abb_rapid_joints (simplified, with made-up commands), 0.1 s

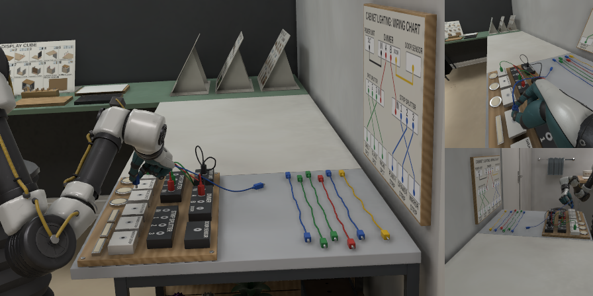R joints -3 28 137 55 -78 34, 381 -140 940, -12 63 -77, 99 17 -1, 1, tips 15 35 124, 16 57 126, 7 45 63, -10 43 56, -22 42 51. Torso joints 345. Base. Camera -452 -1299 1363, 67 70 -25, 71 -70 -6
MoveAbsJ [-2.7,27.6,137.0,55.0,-78.1,33.9], v10, fine, tool0;
g_MoveTo 1.5;
Set_thumb [15.5,34.7,123.9];
Set_index [15.8,57.2,125.9];
Set_middle [6.6,45.1,62.9];
Set_ring [-10.0,42.9,56.0];
Set_little [-21.7,41.7,51.2];
Set_torso [345.5];
Set_base [0.0,0.0,0.0];

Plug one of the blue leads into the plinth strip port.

MoveAbsJ [-5.5,23.5,133.2,55.6,-75.0,26.7], v200, fine, tool0;
g_MoveTo 0.1;
Set_thumb [16.5,47.7,119.9];
Set_index [17.8,43.2,120.9];
Set_middle [6.6,45.1,62.7];
Set_ring [-10.2,43.2,55.8];
Set_little [-21.2,41.5,51.6];
Set_base [-0.1,-0.2,0.0];
